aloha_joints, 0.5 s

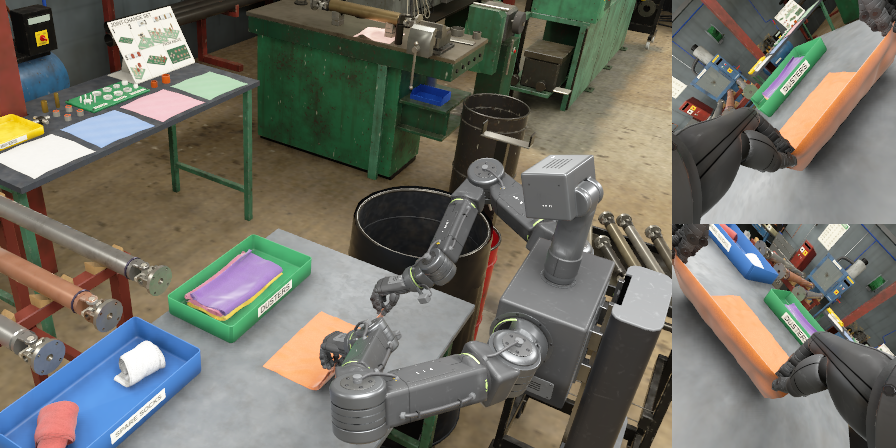R joints 102 37 -120 133 32 -67 101, 451 -62 923, 14 4 -99, 96 26 14, 0, tips 11 32 105, 14 43 105, 4 45 106, -10 38 102, -23 40 92. L joints 99 61 -118 136 30 -58 82, 452 161 922, 14 -4 -99, -95 26 -15, 0, tips 12 -32 106, 17 -43 106, 4 -42 105, -11 -39 102, -23 -40 92. Torso joints 702. Base. Camera -75 1180 2010, 40 -75 -53, -86 -51 6
[1.729, 1.063, -2.066, 2.382, 0.526, -1.008, 1.435, 0.00, 0.012, -0.032, 0.106, 0.017, -0.043, 0.106, 0.004, -0.042, 0.105, -0.011, -0.039, 0.102, -0.023, -0.040, 0.092, 1.787, 0.639, -2.098, 2.313, 0.560, -1.168, 1.758, 0.00, 0.011, 0.032, 0.105, 0.014, 0.043, 0.105, 0.004, 0.045, 0.106, -0.010, 0.038, 0.102, -0.023, 0.040, 0.092, 0.702, 0.000, 0.000, 0.000]

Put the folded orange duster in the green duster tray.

[1.746, 1.059, -2.053, 2.367, 0.553, -1.001, 1.419, 0.00, 0.015, -0.054, 0.097, 0.016, -0.031, 0.101, 0.004, -0.038, 0.103, -0.011, -0.038, 0.102, -0.023, -0.040, 0.092, 1.802, 0.646, -2.084, 2.296, 0.581, -1.147, 1.738, 0.00, 0.015, 0.053, 0.097, 0.016, 0.030, 0.101, 0.004, 0.039, 0.103, -0.010, 0.038, 0.102, -0.023, 0.040, 0.092, 0.702, 0.000, 0.000, 0.000]
